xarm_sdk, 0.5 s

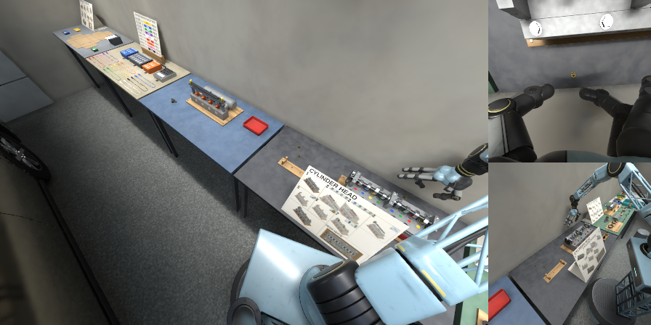R 689 -492 143, 0 0 -100, 48 88 0, 42, tips 0 -39 164, 30 124 157, 0 27 160, -30 125 157. Base. Camera 7 228 938, 54 20 -82, 35 -94 0
arm.set_servo_cartesian([689.2, -491.6, 143.1, -179.9, -0.2, 151.4])
arm.set_gripper_position(236)
arm.move_thumb(0.0, -38.9, 163.5)
arm.move_index(30.3, 124.4, 157.0)
arm.move_middle(0.0, 26.7, 160.1)
arm.move_ring(-30.3, 125.0, 156.6)
base.move(0.0, 0.0, 0.0)

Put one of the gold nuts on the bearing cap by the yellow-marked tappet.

arm.set_servo_cartesian([713.9, -490.7, 68.9, -179.8, 0.0, 159.1])
arm.set_gripper_position(149)
arm.move_thumb(0.0, -26.1, 157.9)
arm.move_index(30.3, 124.9, 156.4)
arm.move_middle(0.0, 23.5, 160.2)
arm.move_ring(-30.3, 124.9, 156.6)
base.move(-0.1, 0.0, 0.0)
